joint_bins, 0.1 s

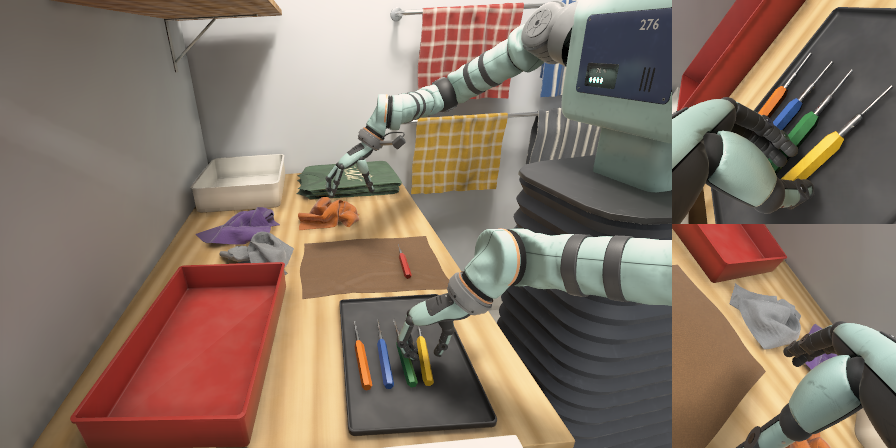R joints 30 57 -37 109 56 -79 72, 488 -275 926, 0 0 -100, 100 0 0, 81, tips 13 -10 103, 18 89 104, 3 90 105. L joints 41 45 -68 97 37 -59 76, 470 152 808, 0 0 -100, -97 26 0, 24, tips 13 -21 104, 17 -57 105, 3 -58 105. Torso joints 328. Base. Camera 678 592 1258, -15 -89 -43, -98 19 -5

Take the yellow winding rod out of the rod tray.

128 128 128 128 128 128 128 255 128 128 128 128 128 128 128 128 128 128 127 128 127 127 129 128 76 128 128 128 128 128 128 128 128 128 128 128 128 128
